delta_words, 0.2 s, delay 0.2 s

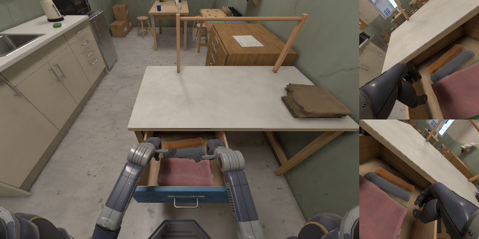R 147 635 339, -2 100 9, -2 -9 100, 9, tips 15 31 124, 21 54 125, 4 56 125, -13 58 122, -28 60 109. L -105 630 344, 6 100 2, 3 2 -100, 45, tips 15 -17 124, 21 -77 125, 4 -76 125, -13 -76 121, -27 -78 109. Base. Head 0 48. Camera 1414, 0 74 67, 100 0 0

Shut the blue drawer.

R right 5 up 32 near 37 tipaway 7 tipright 1 close 9t500508500i500496500m500495500r500494500l500493500 L left 38 up 45 near 8 tipaway 4 open 1t500500500i500500500r499500501l500500500 B500500500 E500500
